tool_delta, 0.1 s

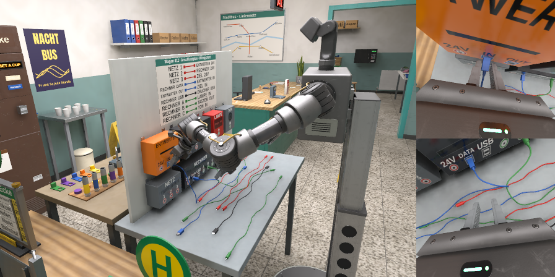R 40 664 1353, -46 79 40, 64 -1 77, 27. L -183 532 1234, -53 80 29, 49 0 87, 20. Base. Camera 1622, -1 32 95, 100 3 0

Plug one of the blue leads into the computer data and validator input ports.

R500500500500500500500 L500500499500500500507 B500500500
